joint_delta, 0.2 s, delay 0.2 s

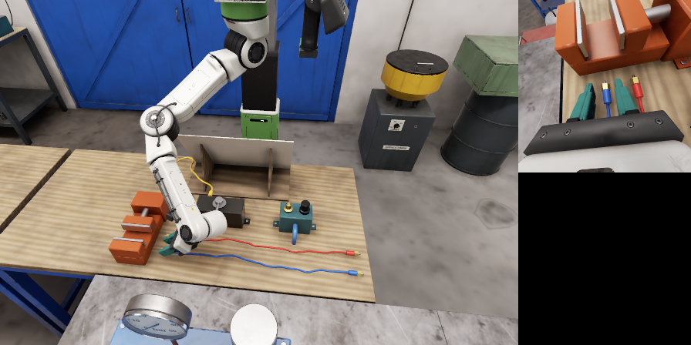R joints 47 70 -116 77 -142 96 137, 783 -220 38, -1 -76 -65, -100 2 0, 36. Torso joints 588. Base. Camera 1309 154 900, -73 -9 -68, -11 99 -1

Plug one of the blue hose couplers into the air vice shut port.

R489482495469491482501464 B500500500
